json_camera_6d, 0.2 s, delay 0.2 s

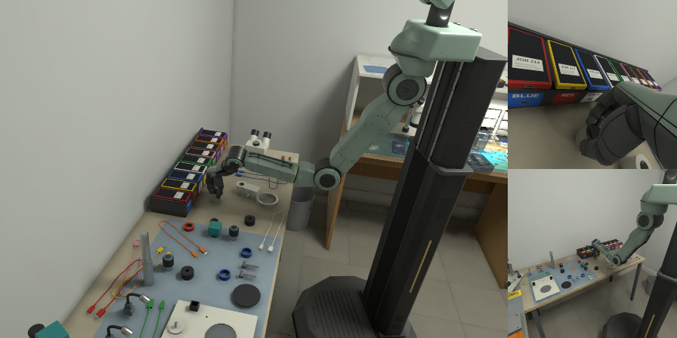R -163 100 1629, -6 86 51, -56 -46 69, 27, tips 20 33 148, 28 79 150, 5 81 150, -16 74 146. Base. Camera 1745, 6 -85 -52
{"arm": {"position": [-0.163, 0.100, 1.629], "rotation": [-0.827, 0.241, -0.507, -0.558, -0.457, 0.693], "gripper": 0.027, "thumb": [0.020, 0.033, 0.148], "index": [0.028, 0.079, 0.150], "middle": [0.005, 0.081, 0.150], "ring": [-0.016, 0.074, 0.146]}, "base": [0.000, 0.000, 0.000]}

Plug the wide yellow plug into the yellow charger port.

{"arm": {"position": [-0.155, 0.070, 1.580], "rotation": [-0.827, 0.242, -0.507, -0.558, -0.456, 0.693], "gripper": 0.013, "thumb": [0.021, 0.045, 0.145], "index": [0.027, 0.073, 0.148], "middle": [0.005, 0.076, 0.148], "ring": [-0.016, 0.074, 0.146]}, "base": [0.000, 0.000, 0.000]}
